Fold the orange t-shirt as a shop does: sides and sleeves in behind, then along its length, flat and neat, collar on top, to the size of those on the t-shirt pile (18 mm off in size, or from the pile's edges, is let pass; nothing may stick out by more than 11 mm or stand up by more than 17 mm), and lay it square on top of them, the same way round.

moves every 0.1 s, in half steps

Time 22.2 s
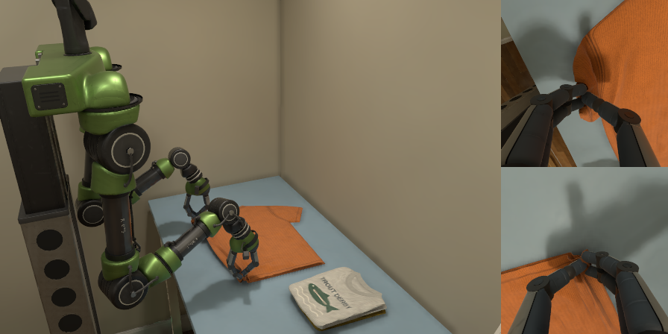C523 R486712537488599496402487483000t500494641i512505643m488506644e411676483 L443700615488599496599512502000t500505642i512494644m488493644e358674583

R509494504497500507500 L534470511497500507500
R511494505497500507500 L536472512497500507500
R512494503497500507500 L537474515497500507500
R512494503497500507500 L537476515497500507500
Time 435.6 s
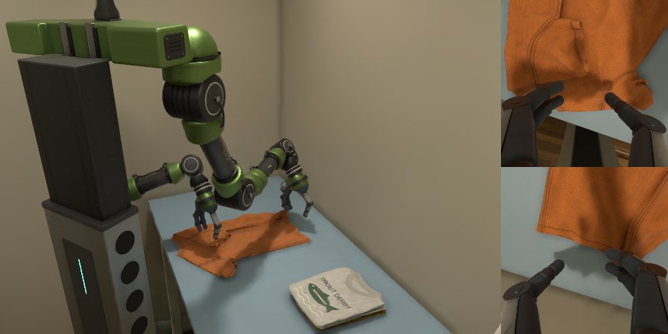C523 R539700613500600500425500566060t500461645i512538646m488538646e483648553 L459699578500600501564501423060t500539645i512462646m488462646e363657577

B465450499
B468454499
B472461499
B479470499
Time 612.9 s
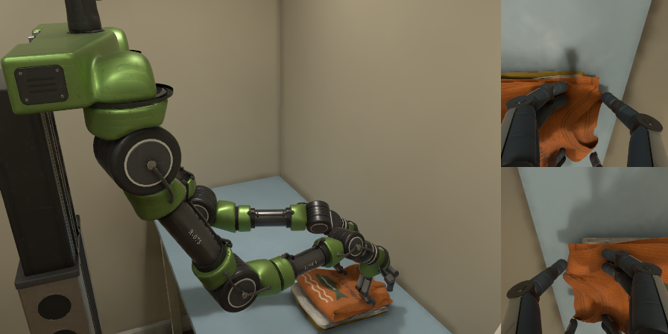C523 R585706502524597509410525465050t500466646i512533647m488533647e483648446 L572706537524597509591474533051t500534645i512467646m488466647e457646527

R504500502 L504500502
R504500502 L504500502
R504500502
Lm500502500
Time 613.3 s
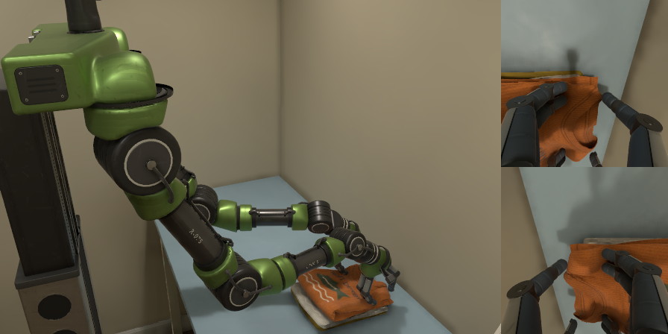C523 R586706503524597509410525465050t500466646i512533647m488533646e484647446 L573706537524597509591474533051t500534645i512467646m488466647e458645527

Ri500499499 L500500500
hold
hold
hold
hold
Rm500500501
Ri500501501
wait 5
Lm500501499
Ri500499500
Rm500499499
hold
Rm500499499
hold
Rm500499500 Lm500500501
hold
Lm500499501
Ri500500499
hold
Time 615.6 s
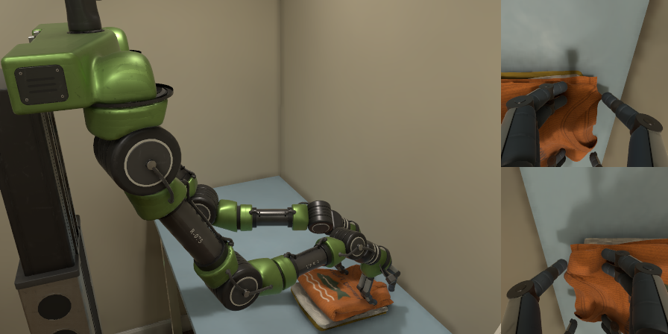C523 R586706503524597509410525465050t500466646i512533646m488533646e484647446 L574706537524597509591474533050t500534645i512467646m488467647e458645527

Rm500499501
hold
hold
Ri500500501
Lm500501500
hold
hold
hold
Rm500500499
hold
hold
hold
Lm500501499
hold
hold
hold
Rm500499501
Lm500500501
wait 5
L497498501m500499500
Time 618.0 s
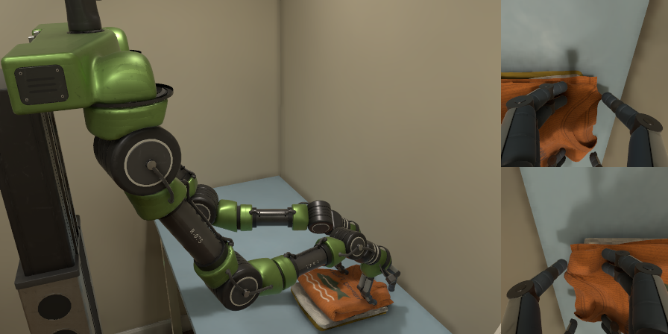C523 R586706503524597509410525465050t500466646i512533647m488533647e484647446 L574706537524597509591474533050t500534645i512467646m488467647e458645527

R498496499t500499500i500500499m500501499 L497494501t500501500i500499500
R498492499i500501499 L497490501m500498500
R497486501t500498500i500503499m500503499 L498486499t500502500i500498500m500497500
R496480500t500498500i500503500 L496482498t500502500i500498500m500497500
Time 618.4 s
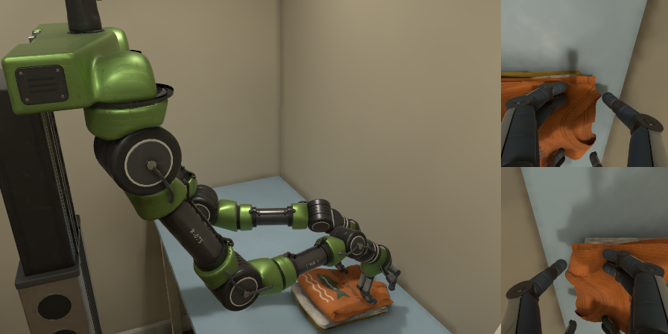C523 R586705503524597509410525465053t500465646i512535646m488535646e484647446 L573705538524597509591474533053t500535645i512466646m488465647e458645527

R496476500t500496500i500504500m500504500 L495478497500502500500t500504500i500496500m500496500
R495474497i500503501 L493474497m500498500
R493474497t500496500i500504501m500504501 L491474496499502502500t500504500i500496500m500497500
R491472496499500502500t500497500 L491472496t500503500i500497500m500497500
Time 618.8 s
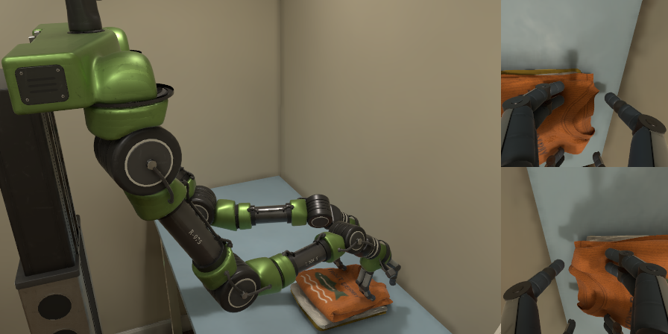C523 R585701502524597509410525465061t500461646i512539647m488539647e483648445 L572701537524597509591475533060t500539645i512462646m488462647e457646527

R488474497t500496500i500504500m500504500 L488474497498500504500t500504500i500496500m500496500
R485474495498500504500t500495500i500504500m500504500 L486472496t500505500i500495500m500495500
R482474492498500504500 L482472496497500505500
R478472490497500505500t500494500i500506500m500506500 L477472494497500505500t500506500i500493500m500493500
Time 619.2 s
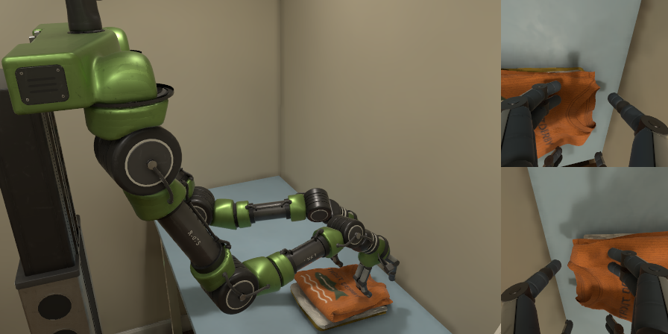C523 R583697501522597508409523465069t500456646i512542647m488543647e481648445 L570696536522597508592477533070t500544645i512457646m488457647e455647527

R475472486497500507500t500496500i500504500m500504500 L473472492497500507500t500503500i500496500m500496500
R471472487497500507500t500492500i500509500m500508500 L468474492497500507500t500508500i500492500m500492500
R470472484496500509500t500496500i500504500m500504500 L467474491497500507500t500504500i500496500m500497500
R468476483497500507500t500491500i500509500m500509500 L465476490497500507500t500509500i500491500m500491500
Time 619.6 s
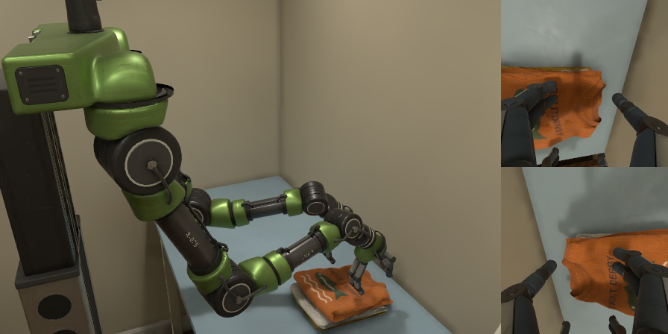C523 R578692499517598506408518464083t500449646i512549647m488549647e480649444 L565692535518598506592481533083t500551645i512451647m488451647e453648527

R468478483497500507500t500496500i500504500m500504500 L465478490498500508500t500503500i500496500m500496500
R467480485497500507500t500491500i500509500m500509500 L465480490498500508500t500509500i500491500m500491500
R469480486t500496500i500504500m500505500 L467480489t500504500i500496500m500496500
R469484486498500504500t500492500i500508500m500508500 L467484489498500504500t500508500i500492500m500492500
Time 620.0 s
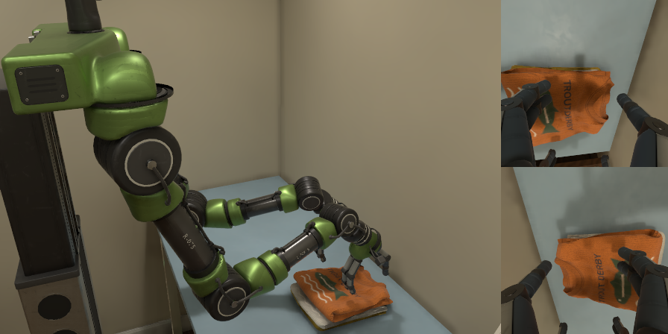C523 R573689497514599505408515464099t500441646i512557647m488557647e477651442 L560689534514599505593485533098t500558646i512443647m488443647e450649527

R467488485498500504500t500496500 L467486489498500504500t500504500i500496500m500496500
R466488487t500493500i500507500m500507500 L467488489498500504500t500507500i500493500m500493500
R468488488498500504500 L467486489498500504500i500496500
R468488488t500494500i500506500m500506500 L466490489t500506500i500494500m500493500
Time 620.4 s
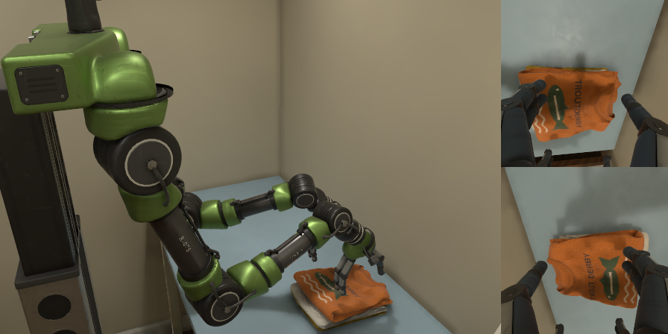C523 R568687494512599504408513464113t500434646i512564647m488565647e474652440 L554687532512599504593487533112t500565646i512436647m488436647e447651527

R469488486t500495500m500505500 L466490489t500504500
R467490485499500502500t500495500i500505500m500505500 L466492489499500502500t500505500i500494500m500495500
R467492485t500496500i500504500m500504500 L467492489t500504500m500496500
R470494488499500502500 L469494490t500504500i500496500
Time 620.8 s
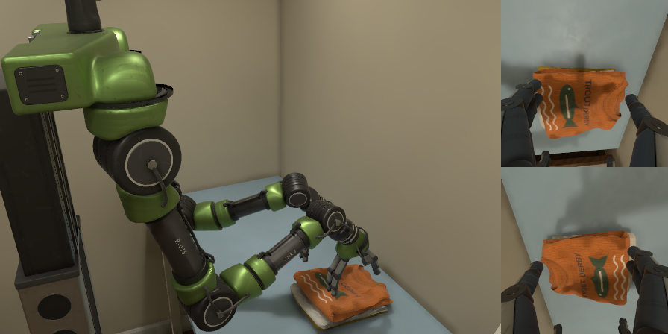C523 R563686492511599504407512464126t500428646i512571647m488571647e470653438 L549686530511599504594488533125t500571645i512430647m488429647e442652526

R474496490t500498500i500502500 L476496491499500502500m500498500
R481498493 L481498493
R486498496 L487498494
hold
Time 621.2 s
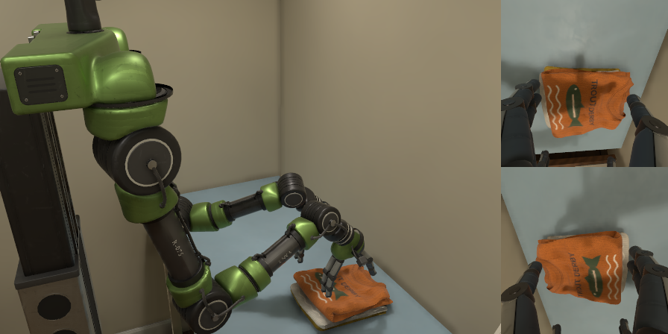C523 R560685491511599503407511464126t500427646i512572647m488572647e468654437 L546685529510599503594489533126t500573645i512428647m488428647e440653526

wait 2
R496500498 L496498500
R493500497501500498500t500501500 L494498499501500498500
R489500495502500496500t500504502i500498501m500497501 L489500495503500495500t500496502i500503501m500502501
R485500495503500493500t500503500i500497500m500497500 L484500492503498493500t500497500i500503500m500503500
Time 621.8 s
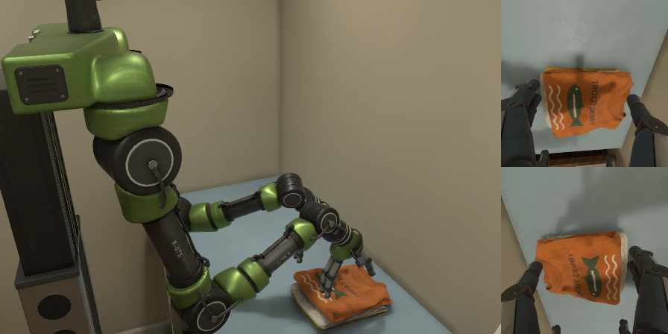C523 R559686491512599504407512464126t500428646i512572647m488571647e466655436 L545685529511599504593488533126t500572646i512428647m488428647e439653526

R478502494504500491500t500505502i500496501m500496501 L478502490505498489500t500495501i500504501m500504501
R475504493506500487500t500513503i500491503m500491503 L476502489506500487500t500487503i500509503m500509503
R473504492507500485500t500502499i500497499m500498499 L473506487505500485500t500498499i500503499m500503499
R471506491507500485500t500504501i500497501m500496501 L474506486505500485500t500495501i500504501m500504501
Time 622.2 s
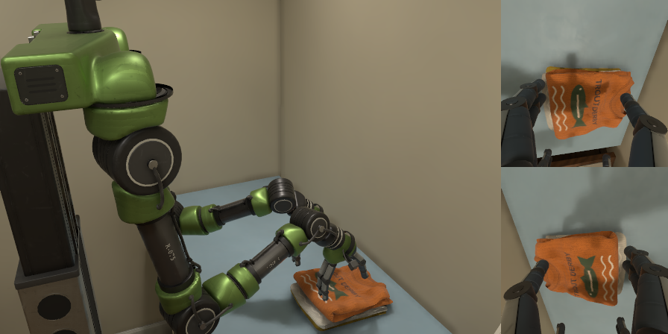C523 R556686490518598506408519465110t500437648i512565649m488564649e460656432 L542686527518598507592481533110t500563648i512436649m488435649e432655526

R473506492507500485500t500495497i500504498m500503498 L474508486505500485500t500504498i500497498m500496498
R473508492507500485500t500500498i500500498m500499498 L474508486507500485500t500499499i500501499m500501499
R475508493506500483500t500499498i500500498m500500498 L475510488507500485500t500500498m500500498
R473510492506500483500t500502499i500498499m500498499 L475510488508498484500t500498499i500503499m500502499
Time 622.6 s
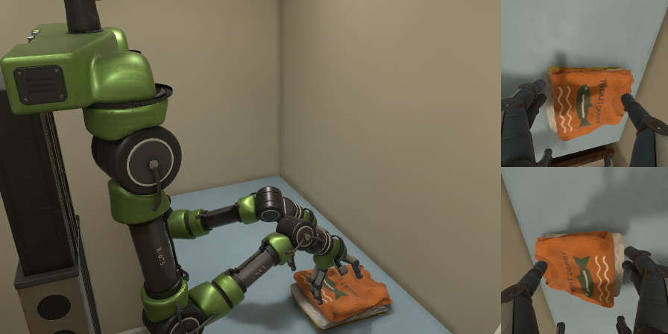C523 R552687489525596510410527465113t500435646i512566647m488564647e452657427 L538687525526596510590473533112t500564646i512436647m488435648e423657526

R475510493506500483500t500504500i500496500m500496500 L476510489506498483500t500497499i500503499m500503499
R475510493508500484500i500495500m500495500 L477510487506500483500t500495500i500504500m500504500
R478510494508500484500t500505500i500495500m500495500 L479510488506500483500t500495500i500505500m500505500
R478512494508500484500t500504500i500495500m500495500 L479512488506500483500t500495500i500505500m500505500
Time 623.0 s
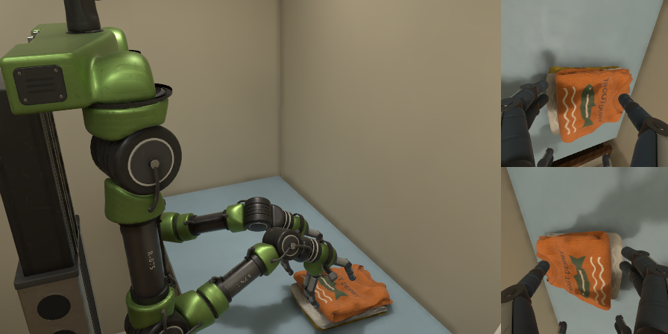C523 R548689488536592514414538467104t500439646i512561647m488559647e445657421 L534689523536592513587462532102t500559645i512441647m488439647e415657527

R478514494506500483500t500504500i500495500m500495500 L479514488508500484500t500496500i500505500m500505500
R477516494506500483500t500504500i500495500m500495500 L479516488508500484500t500495500i500505500m500505500
R479516493507500481500t500504500i500495500m500495500 L477518487507500481500t500495500i500505500m500505500
R479518493507500481500t500504500i500495500m500495500 L479518488507500481500t500495500i500505500m500505500
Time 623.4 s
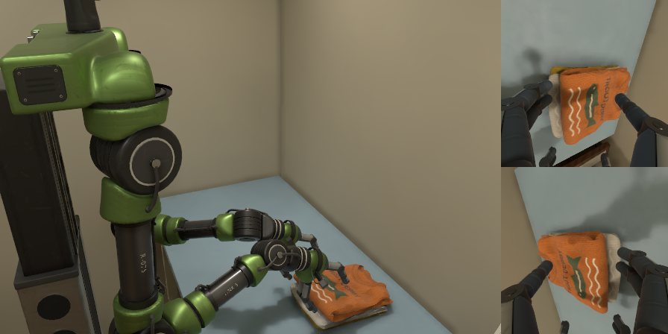C523 R545692487545588517418548469093t500444646i512555647m488554646e439657416 L531692521545588517582452531091t500554645i512447647m488445647e408657529

R478520494507500481500t500504500i500495500m500495500 L479520488507500481500t500495500i500505500m500505500
R480520495508500482500t500504500i500495500m500495500 L481520489508500484500t500495500i500505500m500505500
R482520496508500484500t500505500i500495500m500495500 L485520491508502484500t500496500i500505500m500505500
R486520498507500485500t500505500i500495500m500495500 L486520491506502483500t500495500i500505500m500505500
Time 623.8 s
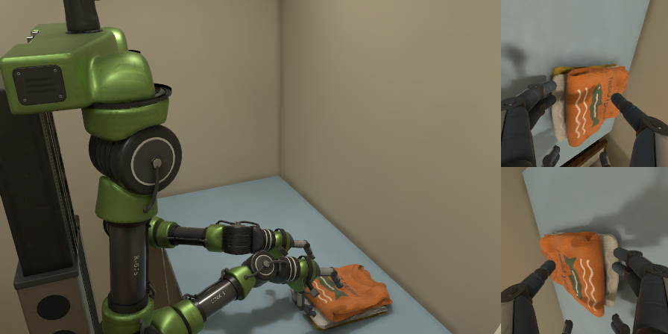C523 R542695486554582520424558471083t500449646i512549647m488548646e434656411 L528695520554582521577442528080t500548645i512452646m488451647e403657531

R488520497504500486500t500505500i500495500m500496500 L490518493505500485500i500504500m500505500
R492518498504500486500t500505500i500495500m500496500 L491518496504500486500t500493500i500505500m500505500
R494516499503500488500t500505500i500496500m500497500 L495516497505500489500t500484498i500512499m500512499
R497514501505500489500t500505500i500496500m500496500 L497516497504500491500t500498500i500502500m500502500
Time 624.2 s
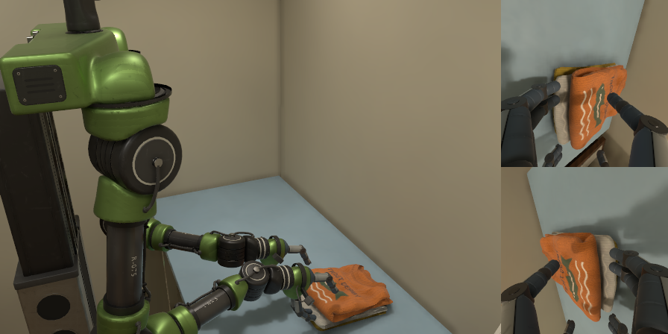C523 R540698486560577522429564472072t500454646i512544647m488544646e433655409 L527698519561576523572435526065t500540645i512459646m488458646e401657532

R499514502504500491500t500514498i500489499m500488499 L499514497504500491500t500495500i500506500m500506500
R501514503504500491500t500502500i500498500m500498500 L501514498502500490500t500505501i500498501m500499501
R501514503503500493500t500507499i500494500m500494500 L502514501
R503512503503500493500t500497501i500502501m500503501 L502514501503500495500t500503500i500499500m500499500
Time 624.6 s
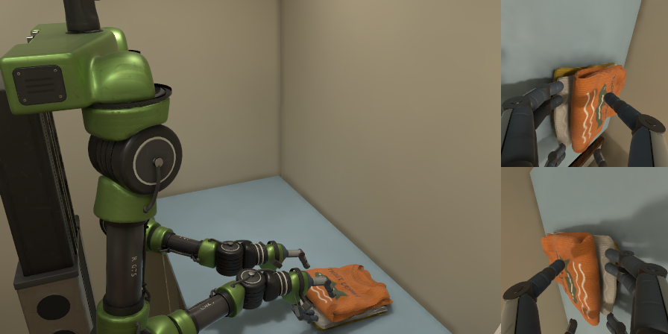C523 R541701486564573523432568474059t500462645i512538646m488537646e433655409 L527701519564573524568432525060t500538645i512462647m488461647e401657533

R504510502i500501500 L504510502503500495500
R504508502502500496500 L502508501
R504506500m500501500 L502504501
R502504501 L502504501
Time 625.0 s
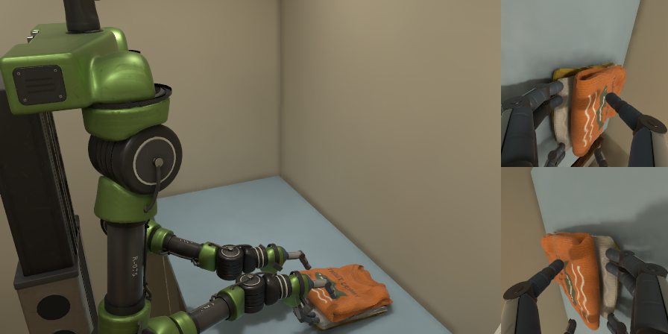C523 R542703487566571524434570474062t500460646i512539646m488539647e434655409 L528702519566571525567430525062t500540645i512461647m488460647e401657532

hold
hold
hold
hold
R500500500499500497500t500501500m500499500 Lt500499500i500501500m500501500
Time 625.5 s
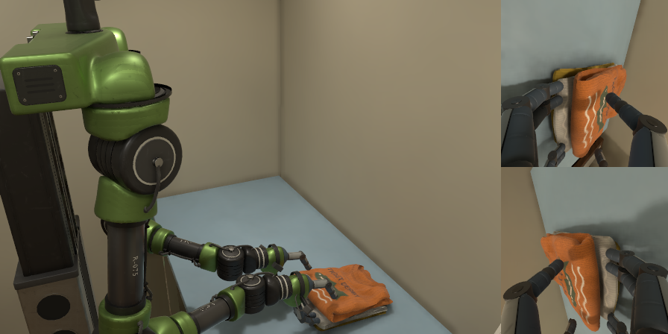C523 R542703487566571524434570474062t500460646i512539646m488539647e434655410 L529703519566571525567430525062t500540645i512461647m488460647e402657532

R504502500t500503500i500496500m500496500 L502502501501500498500t500495500i500504500m500504500
R508502502t500506499m500496499 L504502502t500497500i500503500m500503500
R510504502t500503500i500497500m500497500 L505504503t500494500i500505500m500505500
R509504504t500505499i500496500m500496500 L507504503t500485497i500512498m500512498
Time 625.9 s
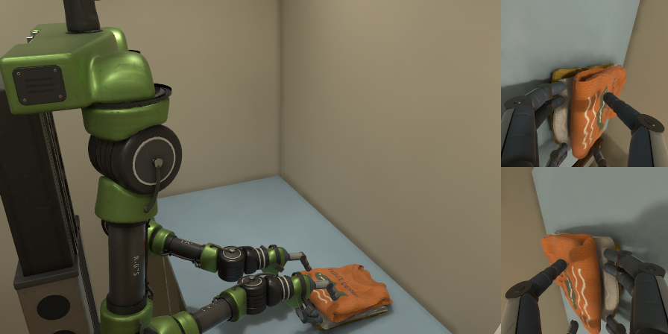C523 R543704487567571524434571474054t500465645i512536646m488535646e434655410 L529703519567570525566429524054t500535645i512465647m488464647e402657532

R509504504t500512498i500490499m500490499 L507504503t500495500i500505500m500505500
R507502503t500504500i500495500m500495500 L507504503t500498500
R505504503t500505500i500496500m500495500 L505504503t500496500i500504500m500504500
R504504502t500512497i500490498m500490498 L504504502t500499501i500502501m500503501
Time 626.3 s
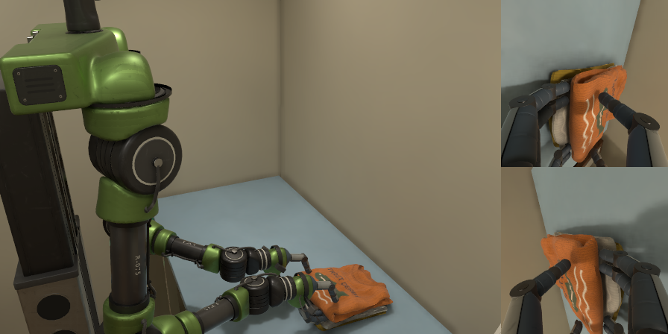C523 R545704487567570524434571474041t500471645i512530646m488529646e436656412 L531704520567570525566429524042t500529645i512470646m488470646e403657531

R504504502t500500501i500499500m500499500 L504504502t500495500i500504500m500504500
R504504502t500505499i500495499m500495499 L502504501t500500501
R504504502t500498502i500500501m500499501 L502504501t500495499i500505499m500504499
Rt500504499i500497500m500497500 L500504500t500487496i500511497m500511497
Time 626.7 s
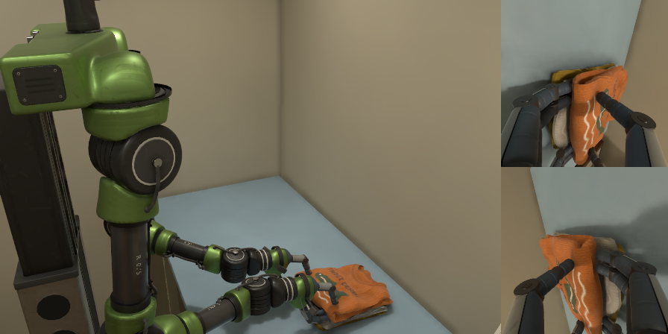C523 R546705488567571524434571474031t500477645i512525646m488524646e436656413 L531705520567570525566429524033t500525645i512475646m488474646e404657531

R502502501t500512496i500491498m500491498 L500504500t500496500i500504500m500504500
R500504500t500523491i500483495m500483495 Li500502501m500503501
R500504500t500523490i500481494m500481494 L500502500t500496500i500504500m500504500
R500504500t500517493i500484495m500484495 L500502500t500483493i500514496m500513496
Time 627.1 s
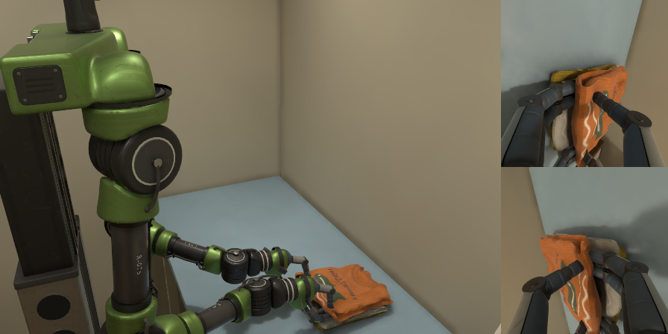C523 R546706488567571524434571474004t500492639i512513643m488513643e437656413 L532706520567570525566429524020t500518644i512481646m488481646e404657531

R500502500t500511496i500489497 L500504500t500474487i500521492m500520492
R500502500t500510497m500489497 Lt500479489i500518493m500517493
R500502500t500512495i500489496m500488496 L497504501t500486494i500513495m500512496
R500502500t500513494i500488496m500487495 L497504501
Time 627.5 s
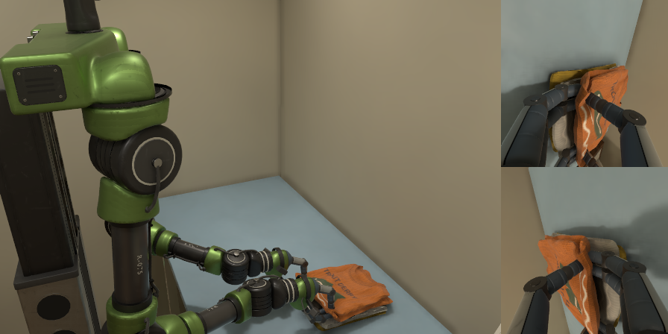C523 R546707488567570524434571474004t500492641i512512644m488513644e437656413 L532707520567570525566429524003t500508640i512489644m488488643e405657531

R498504499t500515493i500486495m500485494 L497504501t500485493i500513495m500512496
Rt500517491i500485494m500484493 L498504499t500484492i500515494m500514495
R498504499m500483493 Lt500483492i500516494
Lt500483491m500515494
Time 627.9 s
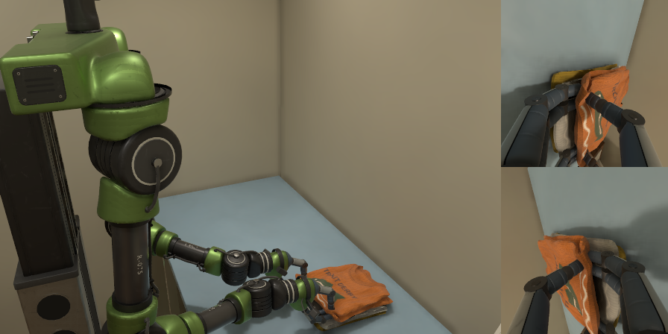C523 R546707488567570524434571474003t500492641i512512644m488512644e437656413 L532707520567570525566429524002t500508641i512489644m488489644e405657531

Rt500517492m500484494
Rt500516492 Lt500483492
Rt500517491m500484493 Lm500514495
Rt500518491i500484494m500483493 L500500500m500514494
Ri500484493m500483492 Lt500482491i500517493m500515494
Rt500518490m500482492 Lt500481490i500518492m500516493
Rt500519490i500483493 L497500501
Lm500517493
hold
Ri500483492
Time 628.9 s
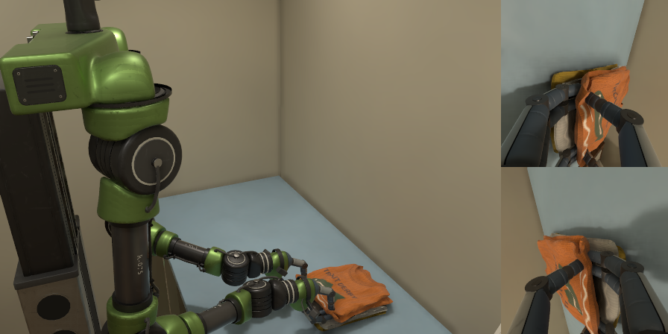C523 R546708488567571524434571474003t500492642i512512645m488512645e437656413 L532708520567570525566429524002t500508642i512489645m488489645e405657531

hold
Lt500480489
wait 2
Lm500517492
hold
L498498499
R496498498
R495498497 L495496497
R491496496 L493496497
R488496497 L491496496
R488494497 L490496498
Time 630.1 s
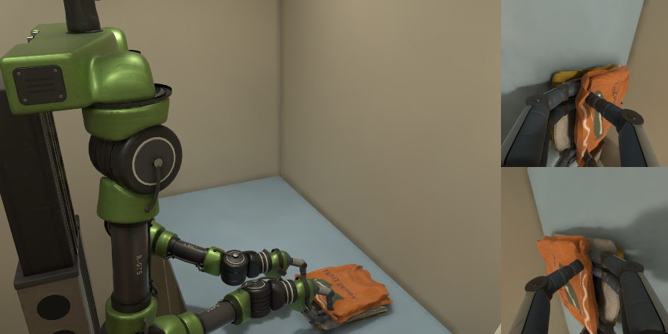C523 R545707488567571524434571474003t500492642i512512645m488512645e436656413 L531707520567570525566429524002t500508642i512489645m488489645e404657531

R488494497 L490496498
R486496496 L490496498
R486498496 L491498496
R485500493 L491498496
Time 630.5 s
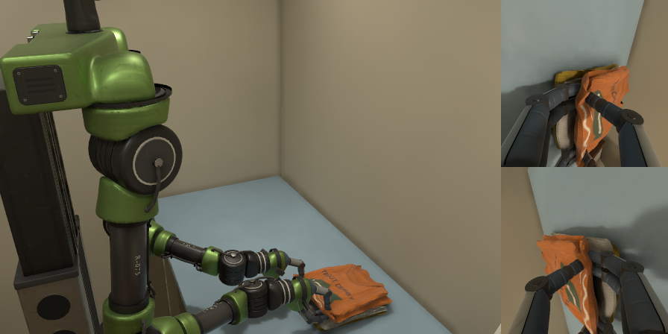C523 R543707487567571524434571474003t500492642i512512645m488512645e435656411 L530707520567570525566429524002t500508642i512489645m488489645e403657531

R487498494 L489498495
R487498494 L488498497
R486498496 L488498497
R487500494 L490500498
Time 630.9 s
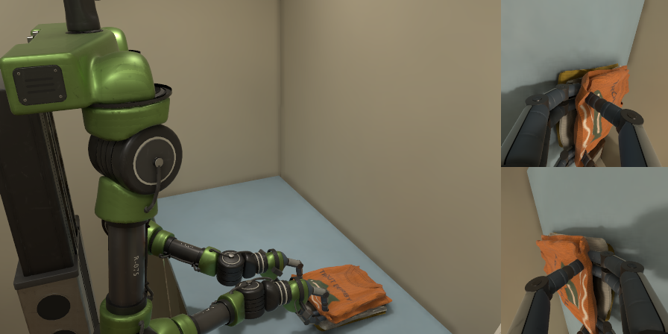C523 R541707486567571524434571474003t500492642i512512645m488512645e434655410 L528707519567570525566429524002t500508642i512489645m488489645e402657532

R487500494 L491500496
R489500495 L491500496
R490498498
R492498498 L494500499
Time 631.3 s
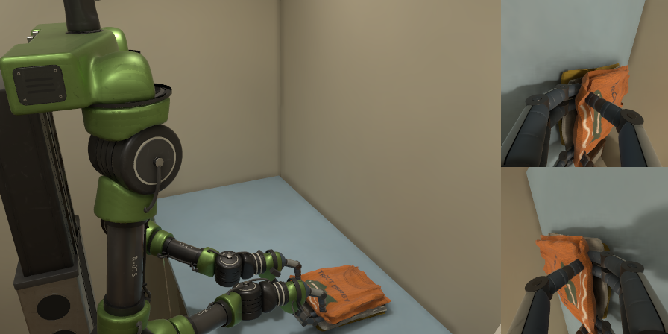C523 R540707485567570524434571474003t500492642i512512645m488512645e433655409 L527707518567570525566429524002t500508642i512489645m488489645e401657532

hold
R496500498
hold
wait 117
L496498498
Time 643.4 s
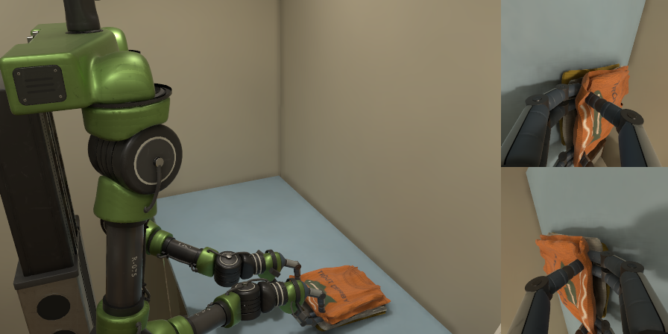C523 R539707485567571524434571474003t500492642i512512645m488512645e433655408 L527707519567570525566429524002t500508642i512489645m488489645e401657532

R495498497 L495498497
R493498497 L493498497
R490498498 L491498496
R490498498 L490498498
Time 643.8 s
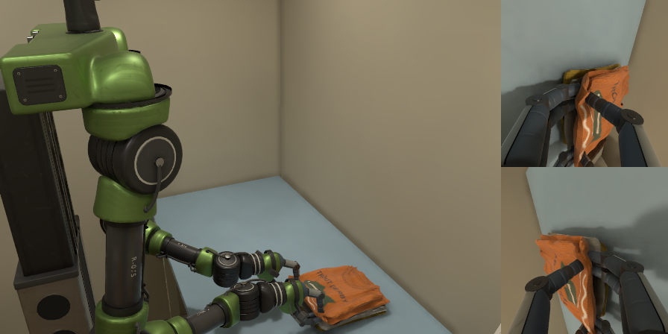C523 R538707485567570524434571474003t500492642i512512645m488512645e433655408 L526707518567570525566429524002t500508642i512489645m488489645e401657533

R489500495 L488500497
R489500495 L488500497
R489500495 L489498495
R491498496 L491498496
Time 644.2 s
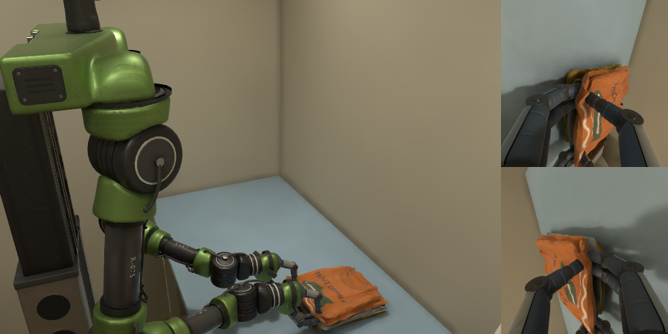C523 R537707484567571524434571474003t500492642i512512645m488512645e432654406 L524707518567570525566429524002t500508642i512489645m488489645e400656533

R493498497
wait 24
Rt500517491i500484493m500483493 Lt500482491i500517493m500516493
Rt500508497i500492497m500491497 L496498500t500492497i500509497m500508497
R496498500t500495502i500502500m500501500 Lt500505502i500499501m500498501
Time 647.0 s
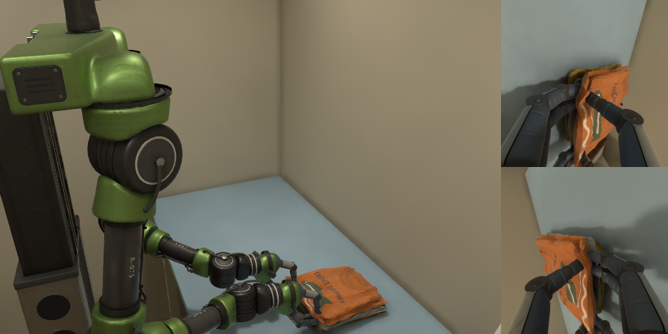C523 R536707484567571524434571474004t500491642i512512645m488513645e431654406 L524707517567570525566429524003t500509643i512488646m488489645e399656534

R494496499502500501500t500488503i500507501m500506501 L494498499t500511503i500493501m500493501
Rt500486503i500509501m500509501 L495498497500502500500t500514503i500491501m500490501
R495496497t500488502i500507501 L493496497i500493501m500493501
R495496497i500506501m500506501 Lt500508501i500494501m500494501
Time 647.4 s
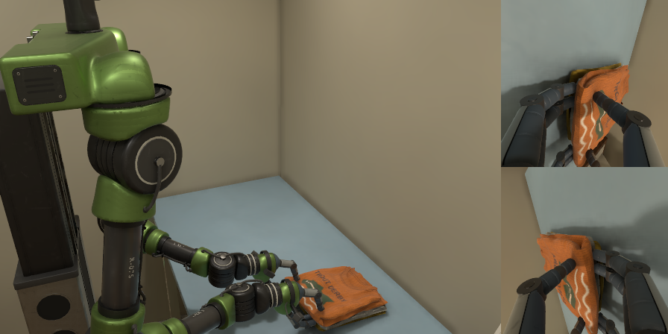C523 R535706484566571525434571475026t500477645i512520646m488521646e431654405 L523707517567570524566429524024t500522646i512481647m488480646e399656534

R495496497t500496500i500505500m500504500 L495496497t500504500i500496500m500496500
R495496497t500497500m500504500 L495496497t500504500i500495500m500495500
R495496497t500497500i500504500m500504500 L495494497
R495496497t500496500i500504500m500504500 L495494497t500504500i500495500m500495500
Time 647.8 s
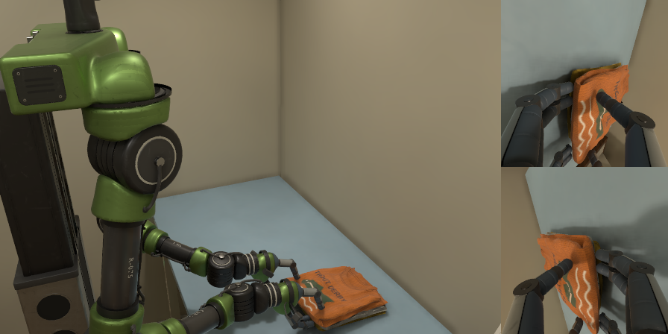C523 R535706484566571525434571475034t500473645i512525646m488525647e431654405 L522706517567570524566429524034t500526646i512476647m488475647e398656535

R494494499t500496500i500504500m500504500 L495494497
R494494499t500496500i500505500m500505500 L495494497499500502500t500505500i500495500m500495500
R495494497t500497500i500504500 L495494497t500503500
R495494497499500502500t500496500i500505500m500505500 L494494499t500505500i500495500m500495500
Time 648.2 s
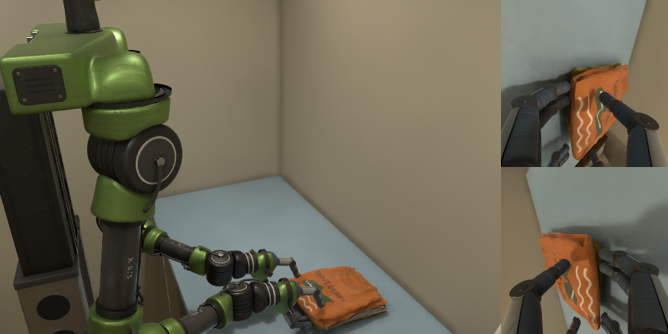C523 R534705484566571525434571475044t500469645i512530647m488530647e430654404 L521705516566571524567430524043t500531646i512471647m488471647e397656535

R495494497t500496500 L494494499t500503500
R495494497499500502500t500495500i500505500m500505500 L494494499499500502500t500505500i500494500m500495500
R495492497499500502500 L495494497t500503500i500496500
R495492497498500504500t500495500i500506500m500505500 L495492497498500504500t500506500i500494500m500494500
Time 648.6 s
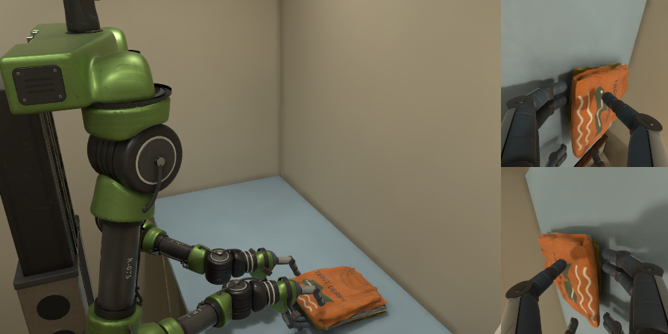C523 R533704483565572524433570474053t500464645i512535646m488535647e430653403 L521704516566572524568430524053t500535646i512466647m488466647e397656535

R494492499i500504500 L495492497498500504500t500503500i500497500m500496500
R494492499498500504500t500494500i500506500m500506500 L496490498498500504500t500506500i500494500m500494500
R496490500498500504500t500496500i500503500m500504500 L496490498498500504500t500503500i500497500m500497500
R496488498498500504500t500494500i500506500m500506500 L496490500498500504500t500506500i500494500m500494500
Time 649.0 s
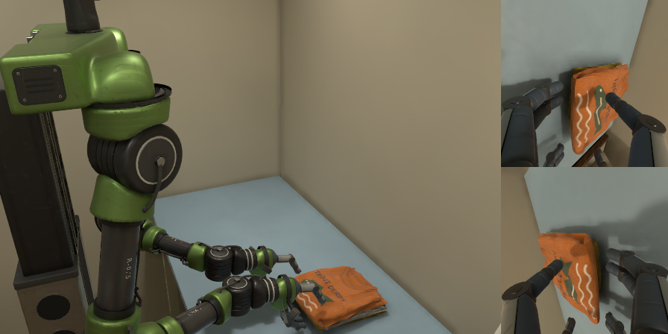C523 R533703483564573524432568474064t500459645i512540646m488540647e429653403 L520703516564574523569432525063t500541646i512461647m488461647e396656536

R496488498498500504500t500496500i500504500m500504500 L496490500498500504500t500504500i500496500m500496500
R496488498497500505500t500494500i500506500m500506500 L496488500497500505500t500506500i500494500m500494500
R498486499498500508500t500497500m500504500 L498484499497500507500t500504500
R501484498498500510500t500495500i500506500m500506500 L500482500498500510500t500506500i500494500m500494500
